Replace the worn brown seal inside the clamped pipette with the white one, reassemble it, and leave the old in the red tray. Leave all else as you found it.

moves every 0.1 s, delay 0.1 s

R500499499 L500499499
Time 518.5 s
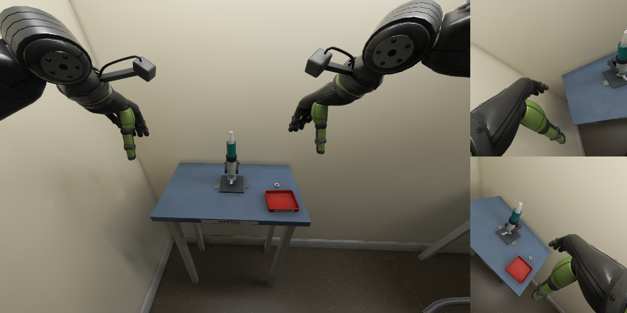C535 R546546339500600500477500597096t515488623i521606624m504606625r487607622l472604602e609504265 L439549338499600500523500403096t515512623i521394624m504394625r487393622l472396602e390532271

B502498505
B507491519
B513483537
B519476552
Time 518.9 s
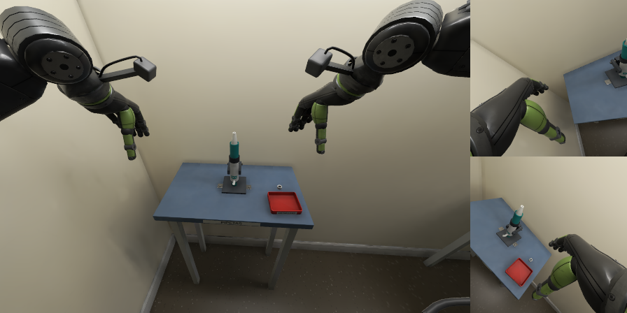C535 R546546340500600500477500597096t515488623i521606624m504606625r487607622l472604602e610504263 L439549338500600500523500403096t515512623i521394624m504394625r487393622l472396602e391532273

B523473561
B524472562
B522474558
B517478548
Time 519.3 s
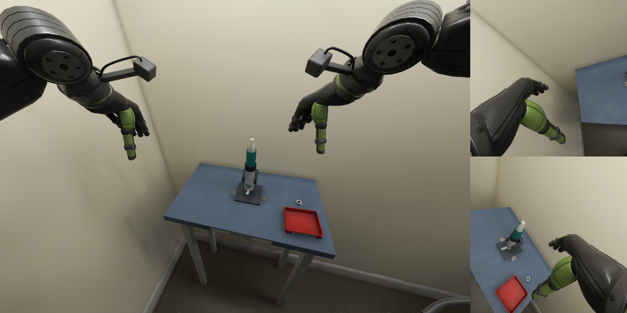C535 R546546339499600500477500597096t515488623i521606624m504606625r487607622l472604602e608504260 L439549338499600499523500403096t515512623i521394624m504394625r487393622l472396602e390532271

B512486533
B505494515
L497498496
hold
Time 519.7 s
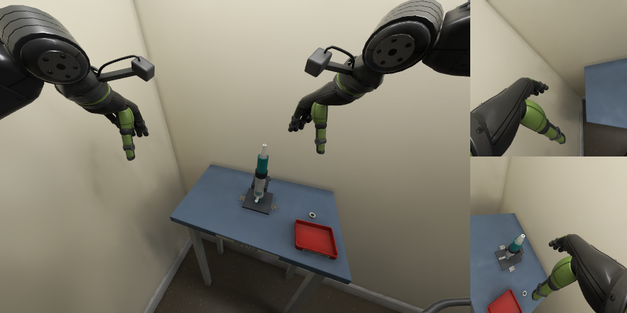C535 R546546339500600499477500597096t515488623i521606624m504606625r487607622l472604602e608504263 L439549337499600499523500403096t515512623i521394624m504394625r487393622l472396602e389532269

hold
hold
hold
hold
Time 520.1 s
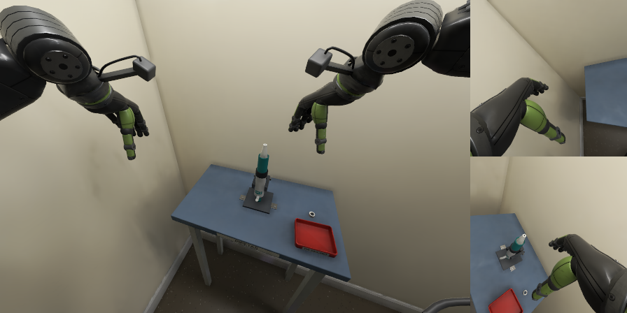C535 R546546339499600500477500597096t515488623i521606624m504606625r487607622l472604602e609504265 L439549338499600500523500403096t515512623i521394624m504394625r487393622l472396602e390532271

hold
hold
hold
Li501500500r500507501l500501500
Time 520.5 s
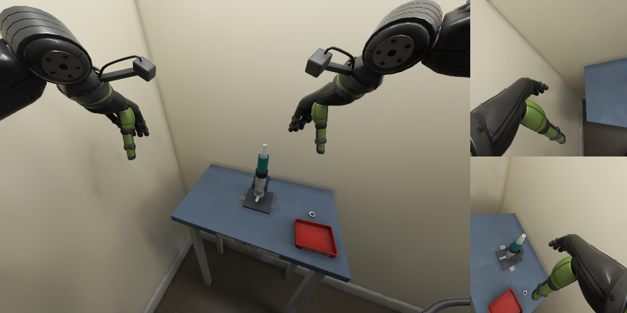C535 R546546339499600500477500597096t515488623i521606624m504606625r487607622l472604602e609504265 L439549338499600500523500403096t515512623i521394624m504394625r487393622l472396602e390532271

Li502500500m501500500r500533498l502518507
Lm502500500r502561474l505549500
Li502500500r502555453l507562474
Lr504531452l505544455
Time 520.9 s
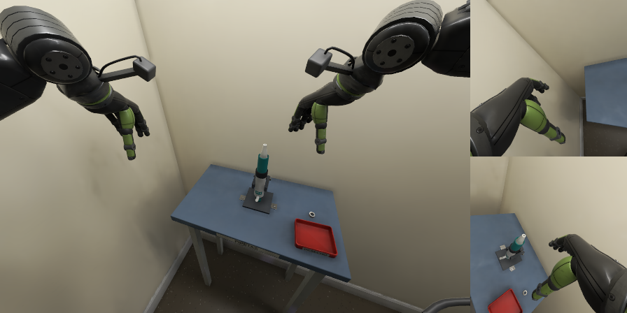C535 R546546339500600500477500597096t515488623i521606624m504606625r487607622l472604602e609504265 L439549338499600500523500403096t515512623i523395624m505394625r486444609l473432608e390532271

Lr502506471l503515461
Lr500501488l501500480
Lr500500495
Ll501500496
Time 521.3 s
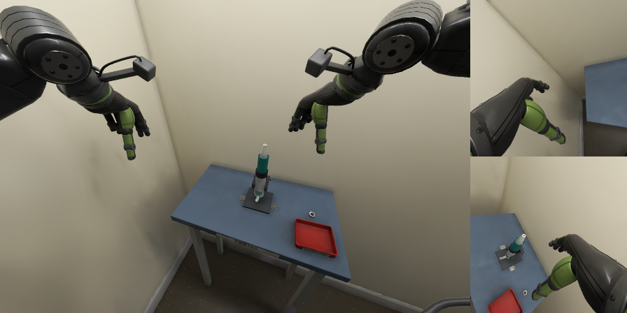C535 R546546339500600500477500597096t515488623i521606624m504606625r487607622l472604602e609504265 L439549338499600500523500403096t515512623i524395624m506394625r490460568l478461562e390532271

Ri501500500r500494501l500499500 Ll500500498
Ri502500500m501500500r500467498l502482507
Rm502500500r502438474l505451500
Ri502500500m502500500r502445453l507438474
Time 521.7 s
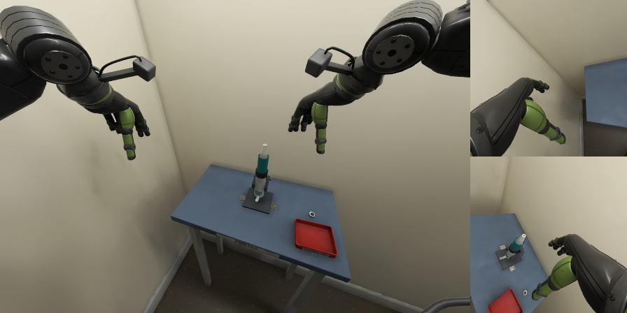C535 R546546339500600500477500597096t515488623i522605624m504606625r487585622l473593607e609504265 L439549338499600500523500403096t515512623i524395624m506394625r490460566l479461560e390532271

Rr503469452l505456455
Rl503484459
Rr500499491l500499480
Rr500500497
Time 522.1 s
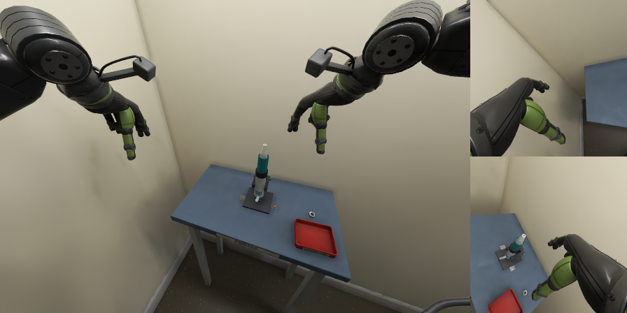C535 R546546339500600500477500597096t515488623i524605624m506606625r490539571l478538564e609504265 L439549338499600500523500403096t515512623i524395624m506394625r490460566l479461560e390532271

R502501499500499500500t500510501i500486501m500489500r500501496l500501497 L502499499t500490501i500514501m500511500
R505504499500497500500t500512501i500485501m500488500 L508499500500502500500t500488501i500515501m500512500
R511510498500493500500t500513501i500487500m500488500 L519499502500504500500t500487501i500513500m500512500
R518517498500489500500t500512500i500489500m500488500l501500500 L532499503500506500500t500488500i500511500m500512500
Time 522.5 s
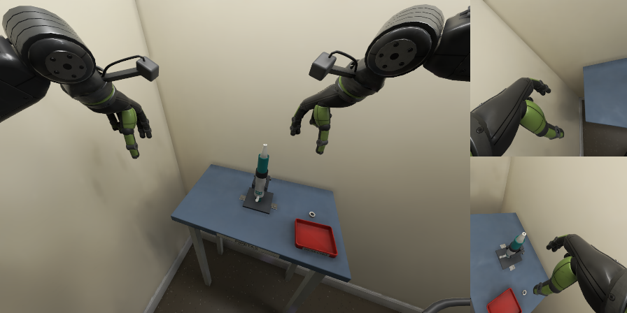C535 R548548339500600500474500596081t515498624i524592626m506596625r490540567l478539559e610505265 L442549338500600499521500402080t515502624i524408626m506404625r490460566l479461560e391532271

R524522498500486500500t500512500i500495500m500488500 L542499504500507500500t500487500i500512500m500512500
R527524498500484500500t500505500i500495500m500495500 L548499505500508500500t500488500i500511500m500512500
R527525498500484500500t500505500i500497500m500495500 L550499505500509500500t500496500i500505500m500505500
R525524498500485499500t500507500i500495500r500500499 L549500505501509499500t500497500i500502500m500505500e530493518
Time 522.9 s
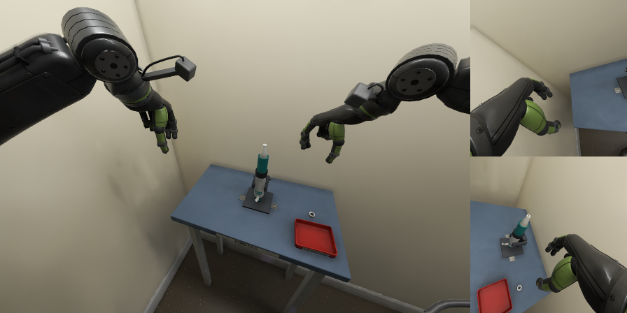C535 R558558339499600500454500589061t515509624i524584625m506585625r490540567l479539559e621521265 L460549341499600499510499401052t515488624i524422625m506418625r490460566l479461560e400530279

R520520497500487499500t500502500i500499500 L548500505501509499500t500497500m500504500e531493516
R513512498500491500500t500509499i499496499m500495499r500500498l500500499 L548499505500509500500e534495516
R507507498500495500500t500498500i500501500m501500500r501500500l500499500 L549499505500509500500t500497500i500502500r500500499e537496516
Rm500501500 L549499505501509499500t500491499i499506499m500505499r500499498l500500498e537497514
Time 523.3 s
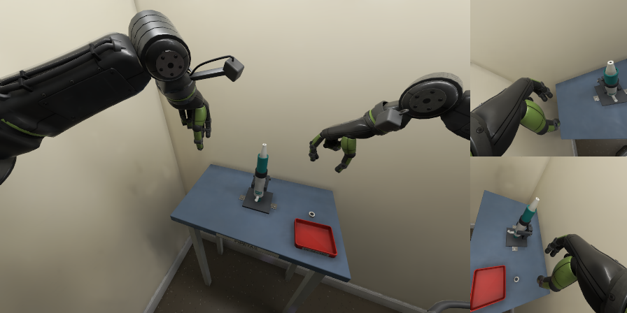C535 R566566338499600500439500579049t515516624i523580625m506580625r490540565l479539559e628539266 L482549344499600499496499400047t515485624i524422626m506423625r490460566l479461560e414527287

Rr500500501l500500501 L548499505501509499500t500499500i500501500m501500500r500499500l501500500e537498512
Ri500501500m500501500 L548499505500510499500i500498500e540498510
L549499505500509499500r500500501l500500501e541494506
L550500504501509500500m500499500e542486500
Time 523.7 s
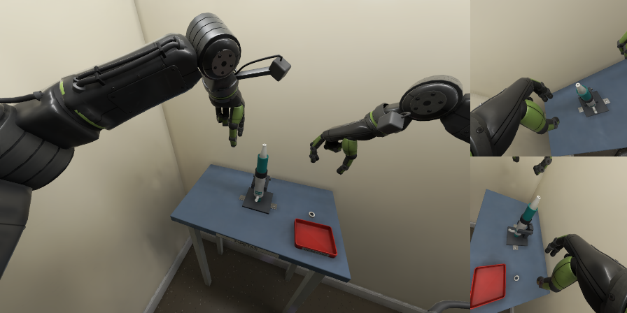C535 R566566338500600500439500579055t515512624i524582625m506582625r490540566l478539560e628541266 L504549346500600499482499402044t515483624i524424625m507423625r490459566l479461559e431526292

L545503503501508500500e537483495
L534512503501506499500e527490496
L520521502501504499500e515501501
L507527500500502499500e503510505
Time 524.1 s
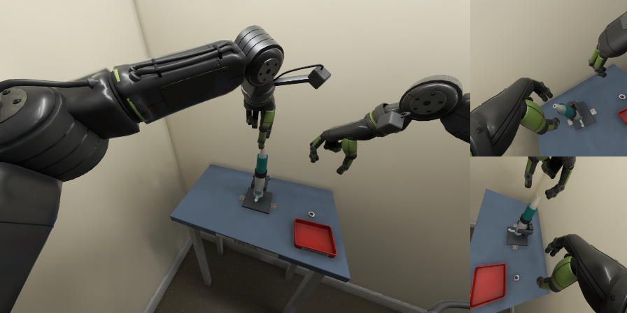C535 R566566338500600500439500579056t515512624i524582625m506582625r490540566l478539560e628541266 L521553349499600500472500404045t515483624i524423625m507423625r490460566l478461560e446521291

L501531499e497513506
L499532499
L499528499
L499520499
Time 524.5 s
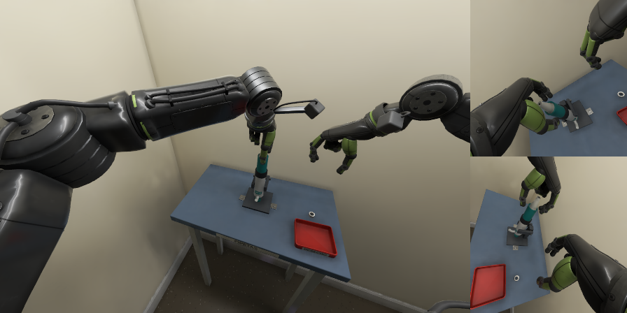C535 R566566338500600500439500579056t515512624i524582625m506582625r490540566l478539560e628541265 L523567349500600500471500404045t515483624i524423625m507423625r490460566l478461560e445526293

L499512499
L499505498
hold
hold
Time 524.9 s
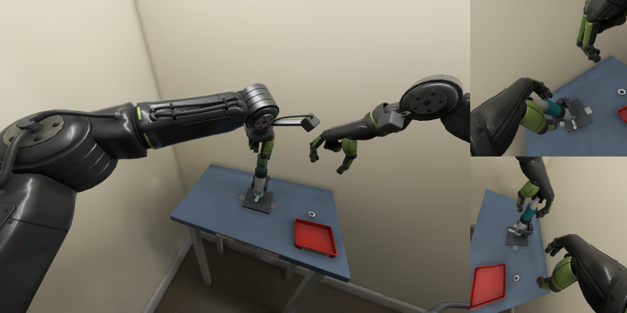C535 R566566338500600500439500579056t515512624i524582625m506582625r490540566l478539560e628541266 L523572349500600500471500404045t515483624i524423625m507423625r490460566l478461560e444529295

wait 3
R499498498 L499497498
R499497498 L498497498
hold
hold
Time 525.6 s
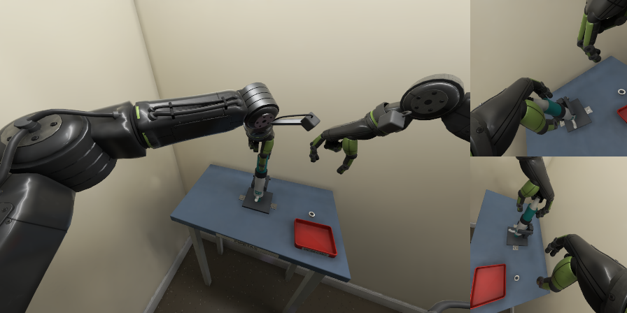C535 R566566338500600500439500579056t515512624i524582625m506582625r490540566l478539560e628541266 L522571349500600500471500404045t515483624i524423625m507423625r490460566l478461560e444529294

hold
R499499499 L499499500t500494500i500505500m500505500
L498499501
L498499501i500505500m500505500
L498499501t500496500i500505500m500505500
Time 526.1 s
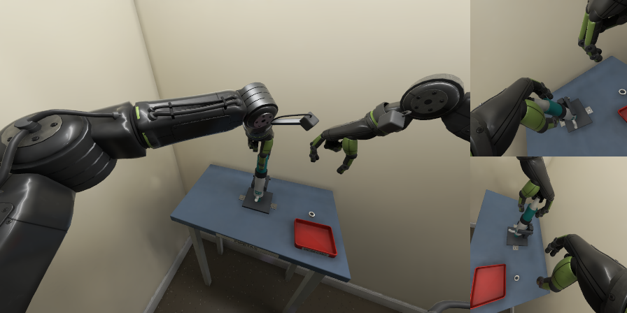C535 R566566338500600500439500579056t515512624i524582625m506582625r490540566l478539560e628541265 L522571349500600500471500404036t515479624i524427625m507427625r490460566l478461560e444529295

Lt500496500i500505500m500505500
Lt500496500i500505500m500505500
Lt500496500i500505500m500505500
Lt500500499i500502500m499500500
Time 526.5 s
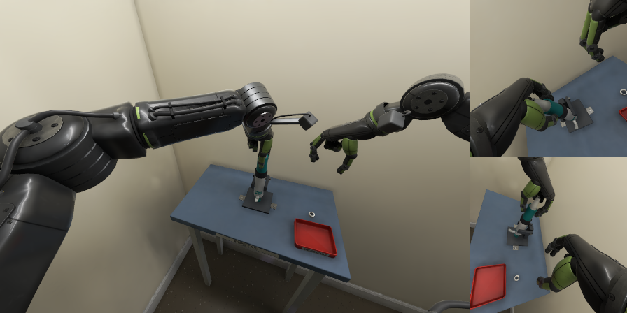C535 R566566338500600500439500579056t515512624i524582625m506582625r490540566l478539560e628541265 L522571350500600500471500404027t515475625i524432626m507432626r490460566l478461560e444529295

Lt501483495i499508498m499508497r500500499l501500499
Lt503466487i498516495m499516493r500500497l501500497
Lt504461483i497519493m500519491
L499498498t503469488i498516494m500516493r500500497l501500497
L499495499t503469488m499517493r500500497l501500498
L499493499t503465485i498519493m499519492l500500498
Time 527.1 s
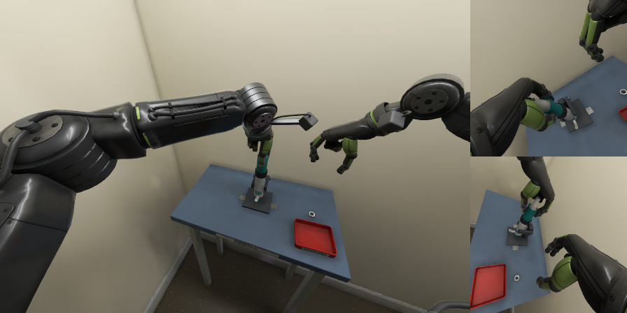C535 R566566338500600500439500579056t515512624i524582625m506582625r490540566l478539560e628541265 L522571349500600500471500404023t516472624i524434625m507433625r490460563l479461557e444529295

L499490498t504461482i497521493m499521491r500500497l500500498
L499487498t505457478i496522491m499523489l500500498
L499487498r500500497l500499498
L499491499t504463483i497519493m500519491r500499497l500499498
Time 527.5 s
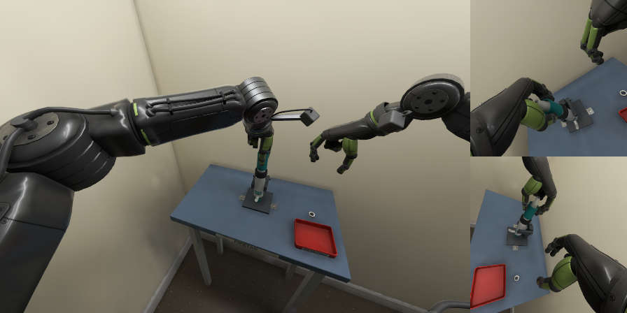C535 R566566338500600500439500579056t515512624i524582625m506582625r490540566l478539560e628541265 L522568349500600500471500404023t515472624i524434625m505433625r490460560l479461554e444528294

L499486500t502470488i499517495m502516493l500499498
L499479499
L499471498r499499499l500499499e508486494
L499465499e510483492
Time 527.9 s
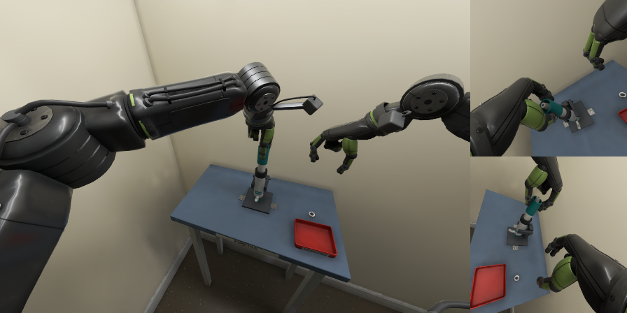C535 R566566338500600500439500579056t515512624i524582625m506582625r490540566l478539560e628541265 L522562349500600500471500404023t515472624i524434625m506433625r490459557l479459552e445526293

L499463499e511482491
L500467498r500498499e512480489
L499475498e510485491
L499483499e508492495
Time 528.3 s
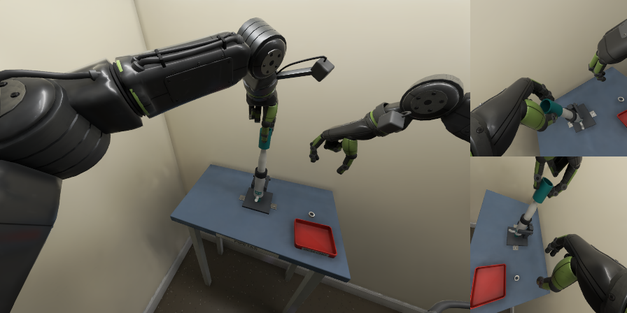C535 R566566338500600500439500579056t515512624i524582625m506582625r490540566l478539560e628541266 L522548349500600500471500404023t515472624i524434625m506433625r490458556l478459551e449518289

L499492499
hold
hold
L499499499
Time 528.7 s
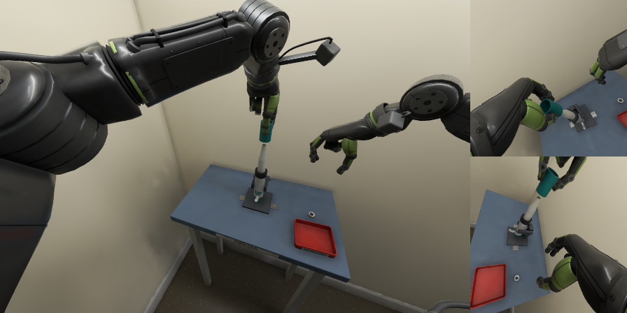C535 R566566338500600500439500579056t515512624i524582625m506582625r490540566l478539560e628541266 L522544349500600500471500404023t515472624i524434625m506433625r490457556l478459551e450515288

L498499499
L493499498501499500500t502471489i498515495m500515493
L485500498501497500500t502472490i498514495m500515494
L472503497500494500500t502473490
L462510495499491500500m499515494
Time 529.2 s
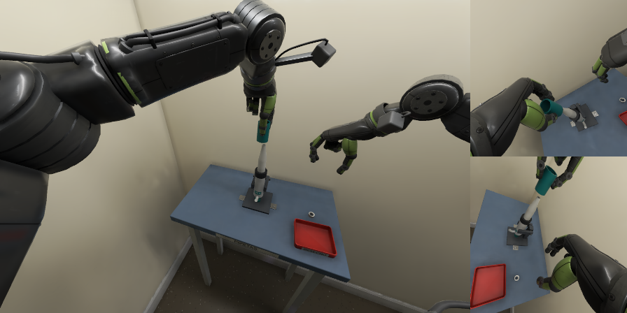C535 R566566338500600500439500579056t515512624i524582625m506582625r490540566l478539560e628541266 L519544349500600501473501404023t514472624i524434625m507433625r490457556l478459551e447515288

L460521495500489500500t503474491i497512496m499514494
L464532496500488500500e470505498
L472541496500488500500e477507500
L479545497500489501500e484511503
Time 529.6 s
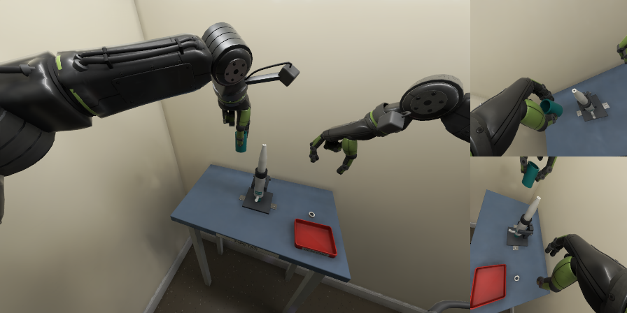C535 R566566338500600500439500579056t515512624i524582625m506582625r490540566l478539560e628541266 L503553348500600500488500401024t514473624i523434625m507433625r490457556l478459551e433516287

L482547497499490501500e488514505
L482547497499490500500e490515505
L482546497500490500500e491515505
L481547497500490500500e493517506
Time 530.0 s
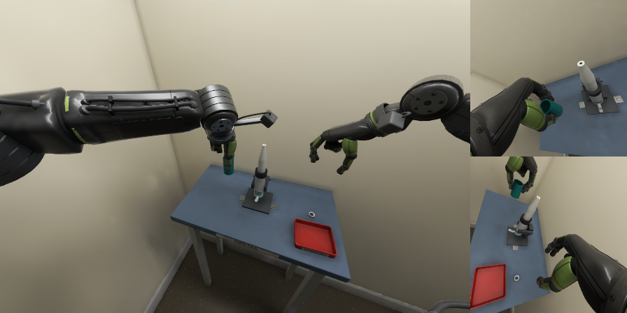C535 R566566338499600500439500579056t515512624i524582625m506582625r490540566l478539560e628541266 L495574347500600500504500400024t514473624i523434625m507433625r490457556l478459551e426522289

L482547497500490500500t504474491i499512496e495518506
L484547498500491500500e497520507
L489544498500493500500e500521508
L493541498500496500500m499513495e502520508
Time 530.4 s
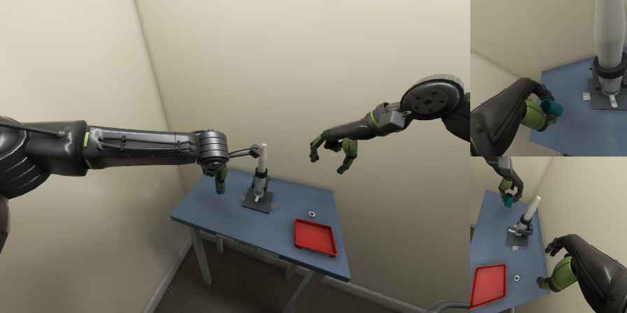C535 R566566338500600500439500579056t515512624i524582625m506582625r490540566l478539560e628541266 L488595346500600500519500402024t515473624i524434625m507433625r490457556l478459551e423530291

L497532498
L499522499
L499514499
L499508499
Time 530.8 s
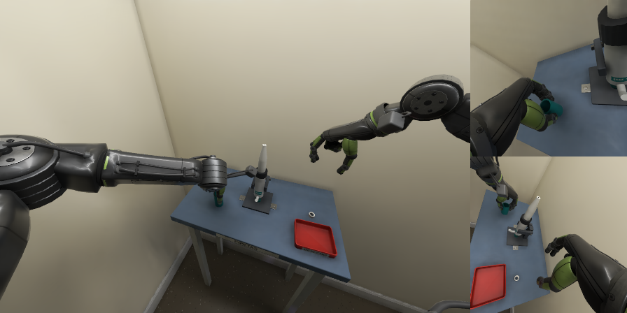C535 R566566338500600500439500579056t515512624i524582625m506582625r490540566l478539560e628541265 L486610346500600500522500402024t515473624i524434625m506433625r490457556l478459551e423538294

hold
Lt503473490i498513496m500514494
Lt504469488i497515495m499516493
Lt504466486i497517494m499518492
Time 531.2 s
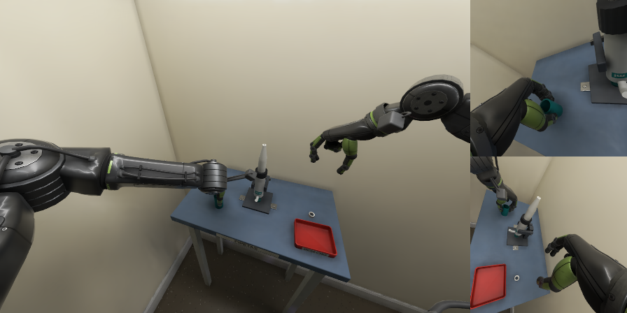C535 R566566338500600500439500579056t515512624i524582625m506582625r490540566l478539560e628541266 L486612346500600500522500402023t515473624i524434625m506433625r490457556l478459551e423539295

R498499499t500502500i500499500m500499500 Lt503472490i498514496m499514495
R495500500500503501500t500501500 L499501499500499500500t501490498i500505499m501505499
R492502500500508504500 L499500500t500501500i501499500m501499500
R489504500500512506500 L499500500t500503500i500497500m501497500
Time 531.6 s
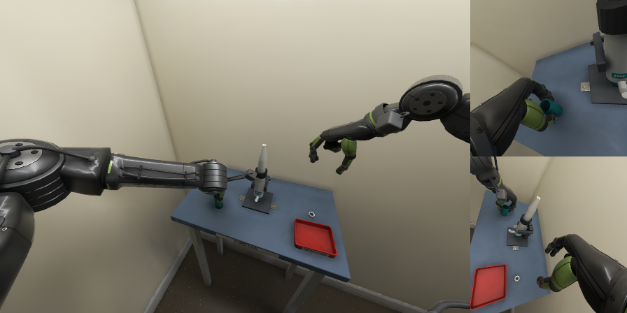C535 R565566338499600500440500580054t515512624i524581625m506582625r490540566l478539560e628541266 L486612347500600500523500403024t515473624i524434625m506433625r490457556l478459551e423539294

R487505500500514507500 Lt500504500i500495500m500495500
R486505500500516507500 Lt500514500i500485500m500486500r500502504l500500503
R485505500500516507500 L499498499i500488500m500488500r500501503l500501503
R485504500500516507500 L499492499t500508500m500493500r500502507l501503504
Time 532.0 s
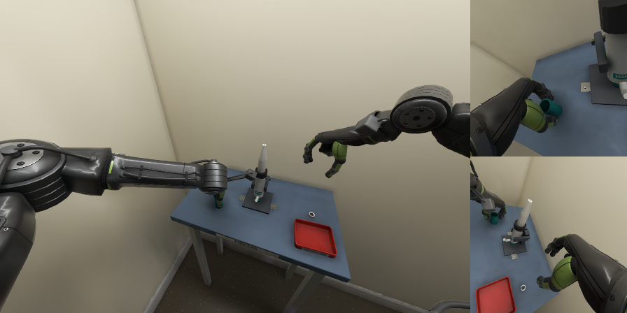C535 R560569338489599500458495591054t515512624i524581625m506581625r490540566l478539560e628542265 L486612347500600500523500403037t515479624i524427625m507426625r490457557l478459552e424539294

R486505500500516508500 L499485499500501500500r500501504l501502505
R486505500500516508500 L499475498r500500504l500500503
R486505499500516507500 L499465498500502500500r500500502l500499503e496479492
R485505499500516507500 L497457496501507500500r500500502l500500502
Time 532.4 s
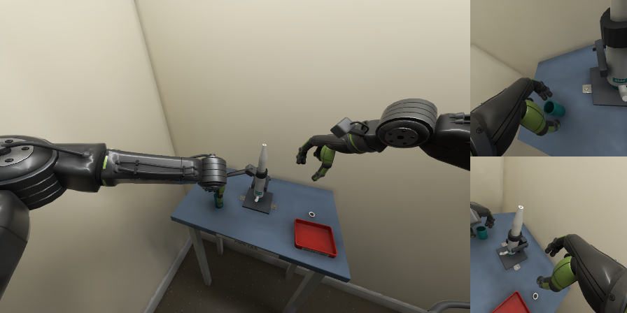C535 R554572339479598504482492598054t515512624i524581625m506581625r490540566l478539560e627538265 L486606346500600500522500402053t515487624i524419625m507419625r490459563l479461557e423536293

R485505499500516508500 L496452494501511500500
R485505500500516508500 L495451493500512500500r500500502
R485505500500516508500 L496451493500513500500r500501501e486480485
R486506500499516508500 L496450493500513500500e487481484
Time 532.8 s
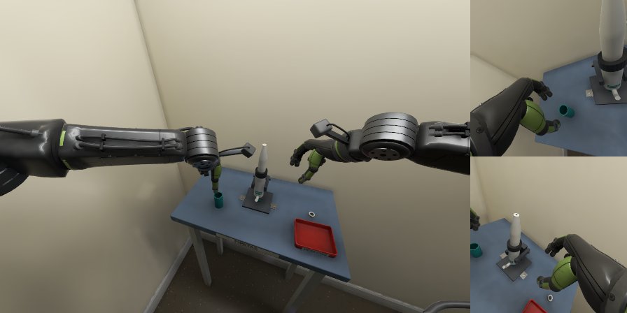C535 R547574340470595510507492599054t515512624i524581625m506581625r490540566l478539560e624530267 L484587345500600501509501400053t515487624i524419625m507419625r490459565l478461559e417527288

R486505500499516508500 L496450493500513500500e489484485
R485506499500517508500 L495450493500513500500e490486486
R485505499500516507500 L495451493500513500500e492488488
R485505499500516507500 L495454493500513500500e494490490
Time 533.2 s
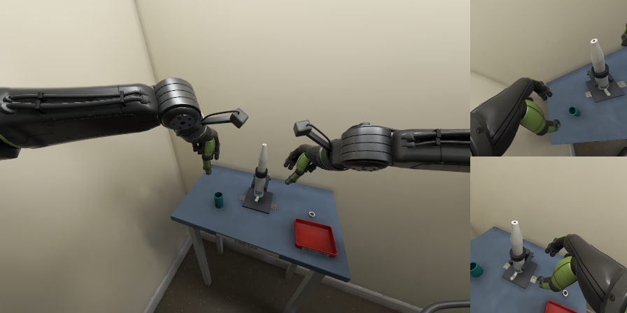C535 R541577340462591517531495595054t515512624i524581625m506581625r490540566l478539560e618520273 L483565342500600501489500401052t515487624i524419625m507419625r490460566l478461559e412519281

R484506500500516507500 L496459494500511500500
R481506504500516506500 L497469495500508500500
R478505507500515504500e463483530 L498481496500505500500
R475504510500514502500e461489534 L498491498
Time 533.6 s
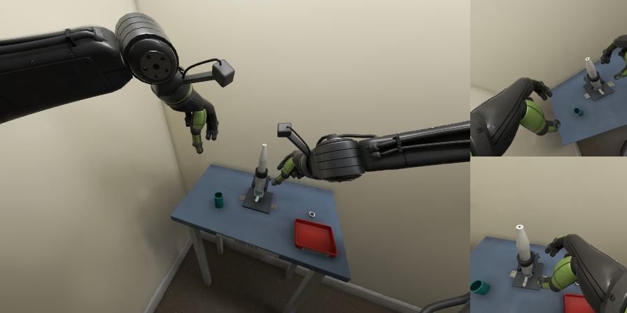C535 R534580342459587527553499585054t515512624i524581625m506581625r490540566l478539560e607511282 L482548340500600500473500404052t515487624i524419625m507419625r490460566l478461559e410516278

R476504511500514501500e461495533
R481503510500513500500e468501529
R487502507500510500500e478506521
R493500503e489505511
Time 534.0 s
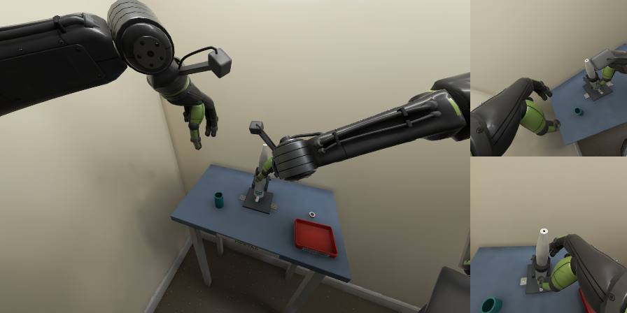C535 R525582347464587535570500572054t515512624i524581625m506581625r490540566l478539560e591509296 L481546339500600500471500404052t515487624i524419625m507419625r490460566l478461559e410515277

R498499500500502500500e497502504
hold
R500499499
hold
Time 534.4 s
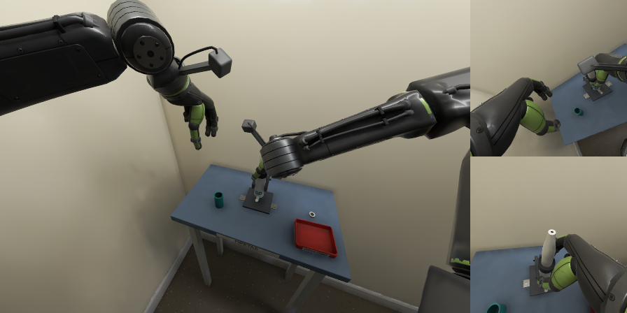C535 R523583348466587536573500568054t515512624i524581625m506581625r490540566l478539560e588510299 L481546339500600500471500404052t515487624i524419625m507419625r490460566l478461559e410515277

hold
L500500499
L500500499
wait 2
R501499499501499500500t500505500i500495500m500495500 L499499499
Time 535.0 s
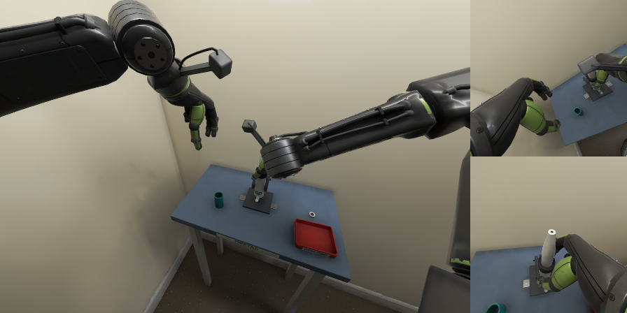C535 R523583348466587536573500568054t515512624i524581625m506581625r490540566l478539560e588510299 L482547339500600500471500404052t515487624i524419625m507419625r490460566l478461559e410515277

R502499500e508508502
R501500500500499500500i500495500m500495500e508511504
R500500499500499500500t500504500i500495500m500495500e506509504
Rt500504500i500495500m500495500e505507503
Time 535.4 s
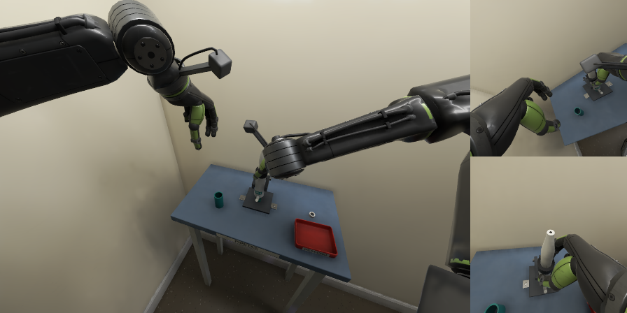C535 R524583348465587536572500569044t515517624i524576625m506576625r490540566l478539560e590512300 L481547340500600500471500404052t515487624i524419625m507419625r490460566l478461559e410515277

R499498499501499500500t500504500i500495500m500495500
R499499499500499500500t500504500i500495500m500495500e505508503
Rt500505500i500495500m500495500e506509503
R500499499500499500500t500508499i500495499m500496499r500500499l501500499
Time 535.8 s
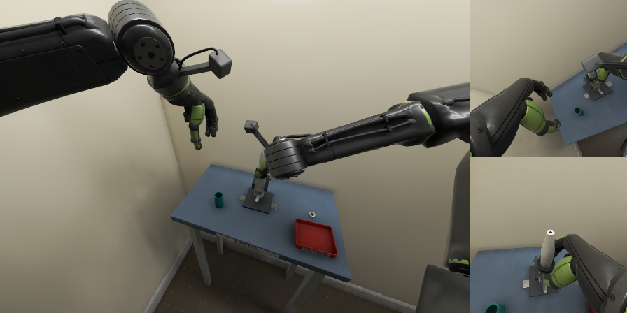C535 R524583348465586536571500570036t515521625i524571626m506571626r490540566l478539560e592516301 L481547339500600500471500404052t515487624i524419625m507419625r490460566l478461559e410515277

R499499498500498500500t502526492i498488496m499489495r500500497l501500497
R499499499500494500500t504541483i497480493m499482491
R500499499500490500500t505543481i497478493m499480491r500500497l501500497
R501498499501487500500t505543480i498476492m500478491r500500497l501500497
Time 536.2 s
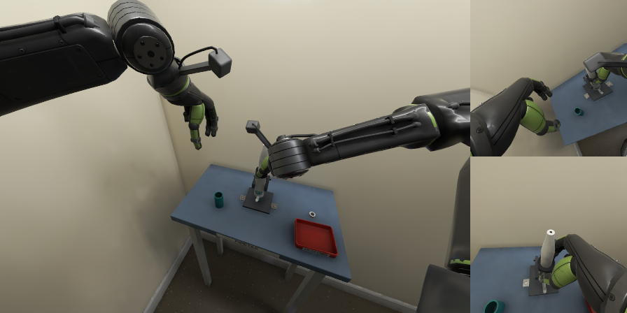C535 R524583348463587533567500574031t516524624i523570625m506569624r490540564l479539557e595517300 L481546339500600500471500404052t515487624i524419625m507419625r490460566l478461559e410515277

R501498500501484500500i498475492r500500497
R500498501500477500500t502543480m500480492r500500497l500500498e528513484
R499498502499471500500t500544480i497476492r500500497l500500498
R499498502499467500500
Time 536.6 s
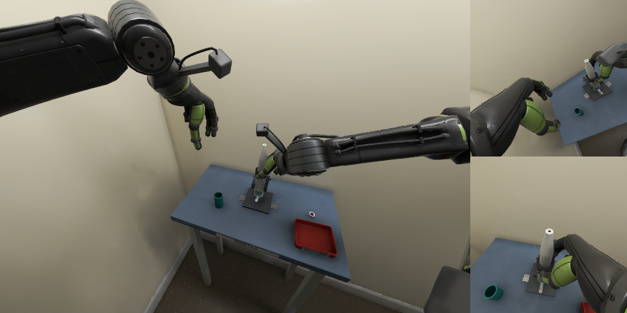C535 R524583348455587521543500590031t519523624i524570625m506568624r490540560l479539554e604522295 L481547339500600500471500404052t515487624i524419625m507419625r490460566l478461559e410516277

R499499501500465500500t500544480r500501498l500501498
R499499501500466500500
R499500501500469500500
R499500500500475501500m499479491r500501499l500501499e503503497
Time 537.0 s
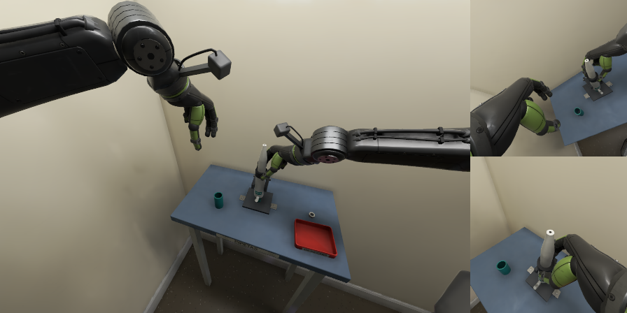C535 R524583349450587497495501600031t516524624i524570625m507569625r490540558l479540552e614530288 L481547340500600500471500404052t515487624i524419625m507419625r490460566l478461559e410516277

R499499499501486500500
hold
Rt503543480r499501499l500501499
hold
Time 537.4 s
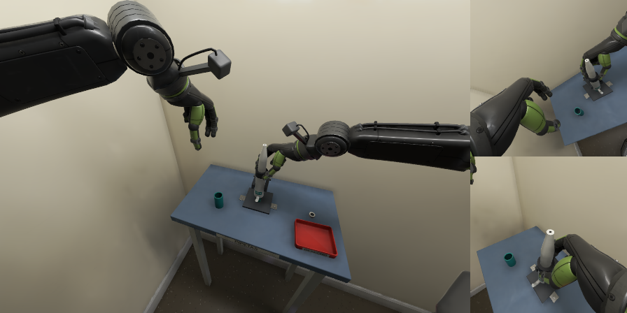C535 R524583349451586489477500597031t515524624i524570625m506569625r490542556l478542551e615530287 L481547339500600500471500404052t515487624i524419625m507419625r490460566l478461559e410516277

Rt501530490i498484496m499486495
Rt500507498i500496499m500496499r501500500l500499500
Rt500498500i500501500m500501500r501499501l500499501
R499500499t500496500i500503500m500503500
Rt500492500i500506500m500506500r500499501
Rt500491500i500510500m500510500r500499504l500500503
